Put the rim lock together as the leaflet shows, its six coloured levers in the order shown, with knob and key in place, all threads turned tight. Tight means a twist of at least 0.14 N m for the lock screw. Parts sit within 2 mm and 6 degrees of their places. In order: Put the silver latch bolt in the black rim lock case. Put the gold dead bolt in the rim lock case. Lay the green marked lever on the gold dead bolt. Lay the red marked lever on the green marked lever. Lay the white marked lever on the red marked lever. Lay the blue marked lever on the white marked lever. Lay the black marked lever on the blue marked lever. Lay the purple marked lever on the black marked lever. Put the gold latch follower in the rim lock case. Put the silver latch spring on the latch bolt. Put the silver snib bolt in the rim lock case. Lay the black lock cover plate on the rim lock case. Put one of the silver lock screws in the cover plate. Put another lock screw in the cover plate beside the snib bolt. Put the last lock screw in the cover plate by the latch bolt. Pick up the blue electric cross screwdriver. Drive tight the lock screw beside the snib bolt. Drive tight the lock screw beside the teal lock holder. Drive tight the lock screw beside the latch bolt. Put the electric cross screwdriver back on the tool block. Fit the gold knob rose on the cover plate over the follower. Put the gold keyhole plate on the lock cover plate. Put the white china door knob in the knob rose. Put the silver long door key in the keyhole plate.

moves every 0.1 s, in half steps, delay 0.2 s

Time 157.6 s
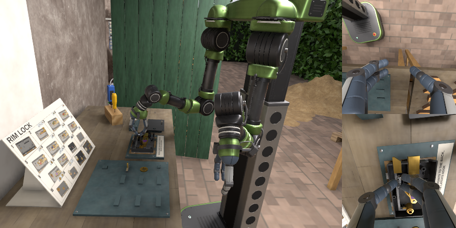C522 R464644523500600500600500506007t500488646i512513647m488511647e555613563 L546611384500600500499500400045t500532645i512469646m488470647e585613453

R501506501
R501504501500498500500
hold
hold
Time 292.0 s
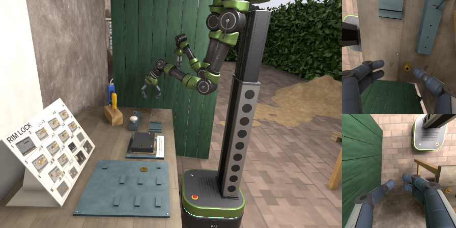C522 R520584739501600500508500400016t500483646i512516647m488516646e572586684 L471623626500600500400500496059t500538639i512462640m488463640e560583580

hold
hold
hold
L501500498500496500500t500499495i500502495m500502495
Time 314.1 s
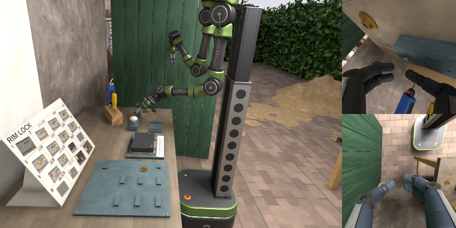C522 R505581739501600500508500400016t500483646i512516647m488516646e558582683 L447642616433556550466537413019t500519630i512483631m488483631e566583567

L504498498459518490500
L504498498460518488500
L504498498460520488500
L504498498461522487500
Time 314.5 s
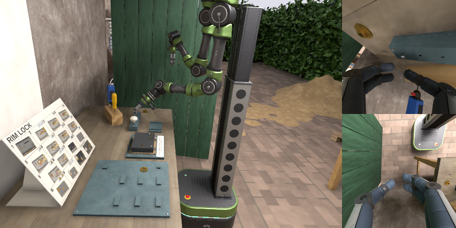C522 R505581739501600500508500400016t500483646i512516647m488516646e558582683 L448642615441570541458518411018t500518630i512483631m488483631e562583568

L501498498463522488500
L502500497464522486500
L502500497464524486500
L504500498465524484500
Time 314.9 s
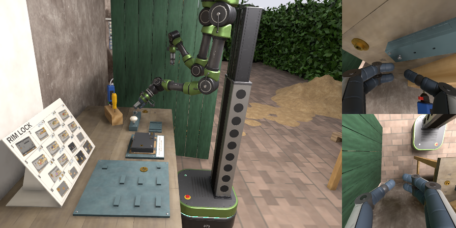C522 R505581739501600500508500400016t500483646i512516647m488516646e558582683 L448642615452582530448501415018t500518630i512483631m488483631e558582571

L504500498466526483500
L503498499467526481500
L502500497467526481500
L502498497467526481500
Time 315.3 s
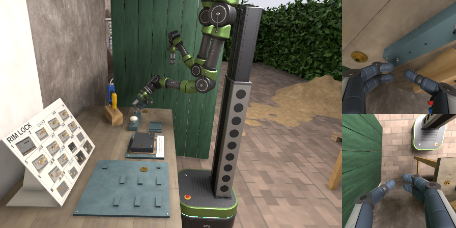C522 R505581739501600500508500400016t500483646i512516647m488516646e558582683 L449643614463591518436489424018t500518630i512483631m488483631e554582574

L502500497468526479500
L502500497471526479500
L503504499475524479500
L504510498479522481500
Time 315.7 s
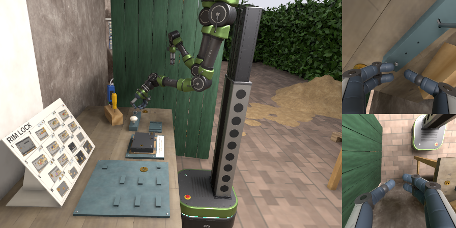C522 R505581739501600500508500400016t500483646i512516647m488516646e558582683 L449643613477597504423484438018t500518630i512483631m488483631e548581577

L504512498485516486500
L502512497489510491500
L501510498
L501504498498502499500
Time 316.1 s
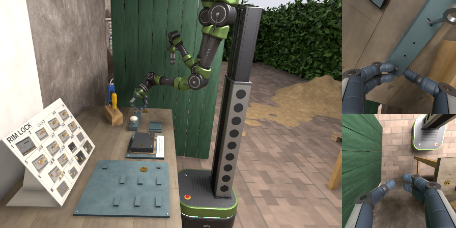C522 R505581739501600500508500400016t500483646i512516647m488516646e558582683 L450645613487599495415486450018t500518630i512483631m488483631e545579580

hold
hold
hold
hold
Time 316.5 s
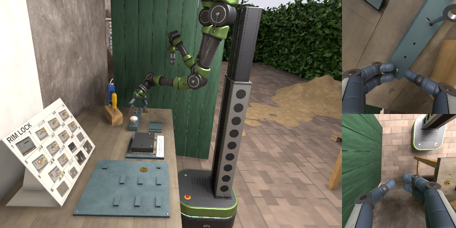C522 R505581739501600500508500400016t500483646i512516647m488516646e558582683 L450646613488599493414486451018t500518630i512483631m488483631e544579580

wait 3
L500500500t500495500i500505500m500505500
hold
L497502501t500495500i500505500m500505500
L496504500t500495500i500505500m500505500
L493504500t500495500i500505500m500505500
L491506499t500495500i500505500m500505500
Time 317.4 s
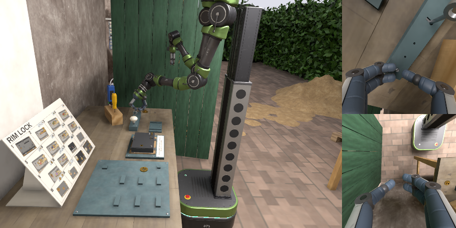C522 R505581739501600500508500400016t500483646i512516647m488516646e558582683 L449646613488599493414486451008t500513630i512488631m488488631e543579581

L491506499t500495500i500505500m500505500
L493506500t500499500i500501500m500501500
L494504501t500498499i500501499m500501499
L497504501i500501499m500502499
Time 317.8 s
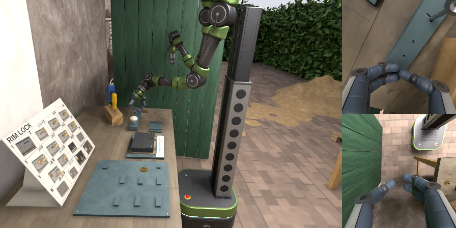C522 R505581739501600500508500400016t500483646i512516647m488516646e558582683 L447648613488599493414486451000t500507630i512493631m488494631e542578581

L498504499m500502499
L501506498i500501500
L502508497t500499500
L502510497
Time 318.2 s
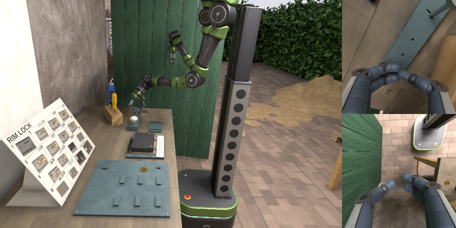C522 R505581739501600500508500400016t500483646i512516647m488516646e558582683 L446649614488599493414486451000t500506629i512494630m488495630e541578582

L502510497
L503510499
L503508499
L503506499
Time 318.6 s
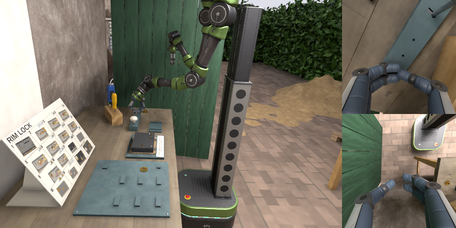C522 R505581739501600500508500400016t500483646i512516647m488516646e558582683 L446650613488599493414486451000t500506629i512494630m488495630e541578582

hold
hold
hold
hold
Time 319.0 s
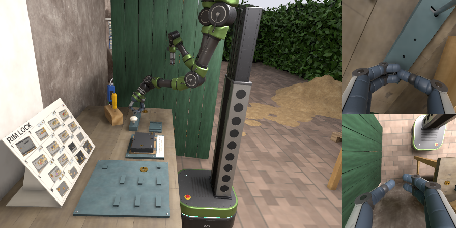C522 R505581739501600500508500400016t500483646i512516647m488516646e558582683 L447651614488599493414486451000t500506629i512494630m488495630e540578582

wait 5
L501498498
L501496498
L501494498
L502490497
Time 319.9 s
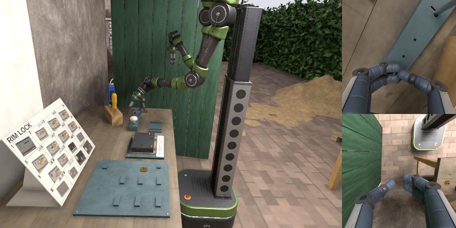C522 R505581739501600500508500400016t500483646i512516647m488516646e558582683 L446651614488599493414486451000t500506629i512494630m488495630e540578582

hold
L502492497
R504498498
hold
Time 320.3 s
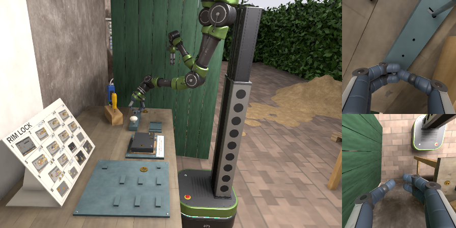C522 R505581739501600500508500400016t500483646i512516647m488516646e558582683 L447650613488599493414486451000t500506629i512494630m488495630e541578582

hold
L503494499
L503492499
L503484499
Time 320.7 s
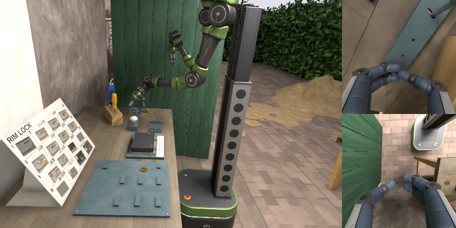C522 R505581739501600500508500400016t500483646i512516647m488516646e558582683 L446650613488599493414486451000t500506629i512494630m488495630e541578582

L501480498
L501474498
L501472498
L504472498
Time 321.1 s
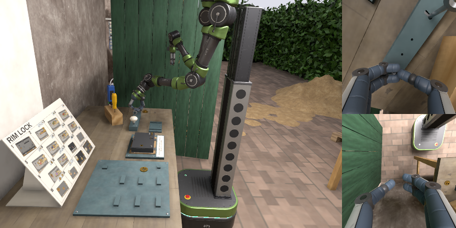C522 R505581739501600500508500400016t500483646i512516647m488516646e558582683 L446647614488599493414486451000t500506629i512494630m488495630e541578582

L501470498
L502470497
L502468494
L504466479500498500500
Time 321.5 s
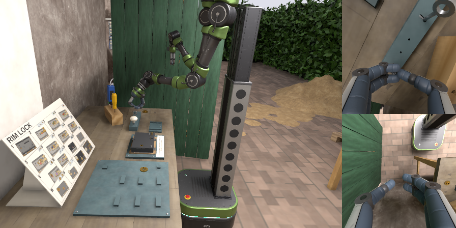C522 R505581739501600500508500400016t500483646i512516647m488516646e558582683 L446642613488599493414486451000t500506629i512494630m488495630e542579581

L505462456500496500500
L507456426500494500500
L511452402500492500500
L513448387500490500500
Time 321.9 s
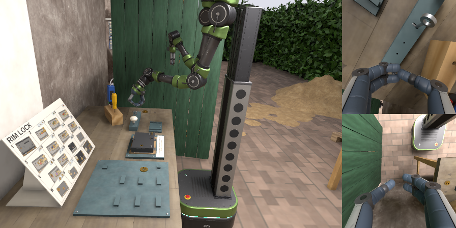C522 R505581739501600500508500400016t500483646i512516647m488516646e558582683 L447636607488599493415486450000t500506629i512494630m488495630e545580578

L514448378500490500500
L514446378500490500500
L512446377500490500500
L511448379498490499500
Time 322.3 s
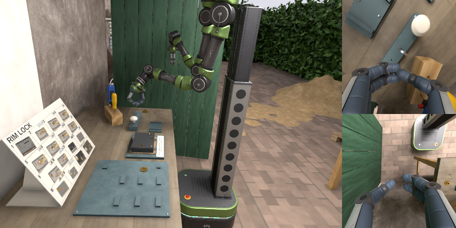C522 R505581739501600500508500400016t500483646i512516647m488516646e558582683 L449627588488599493418487445000t500506629i512494630m488495630e551582572

L514454378498490499500
L514468378497490501500
L514486378499490502500
L514512378500490500500
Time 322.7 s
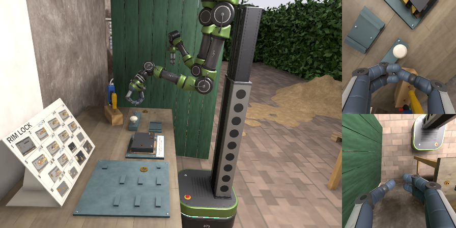C522 R505581739501600500508500400016t500483646i512516647m488516646e558582683 L451619567489599492421487440000t500506629i512494630m488495630e555582568

L511532379500490500500
L512546377498490499500
L513552380497490501500
L514552378499488502500
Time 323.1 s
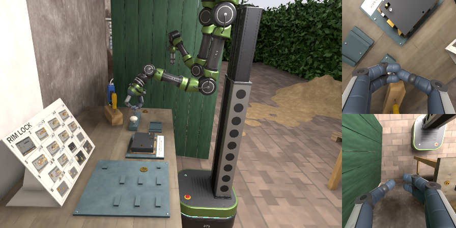C522 R505581739501600500508500400016t500483646i512516647m488516646e558582683 L452623546490599492425487436000t500506629i512494630m488495630e557582566

L515552381499488502500
L515552381499490502500
L513552387499490502500
L510552407
